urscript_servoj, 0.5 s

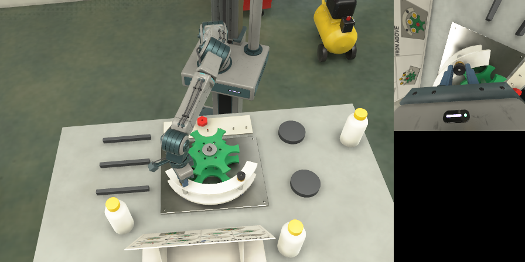R joints -23 57 -33 55 29 75 36, 725 105 126, 0 0 -100, -66 -75 0, 29. Torso joints 551. Base. Camera 1306 451 1259, -56 -26 -79, -34 94 -7
servoj([-0.4056, 1.0000, -0.5843, 0.9551, 0.5063, 1.3068, 0.6355])
rq_move(187)
set_torso([0.551])
set_base([0.000, 0.000, 0.0000])

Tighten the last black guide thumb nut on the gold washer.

servoj([-0.4144, 1.0010, -0.5949, 0.9579, 0.5107, 1.3073, 0.6874])
rq_move(154)
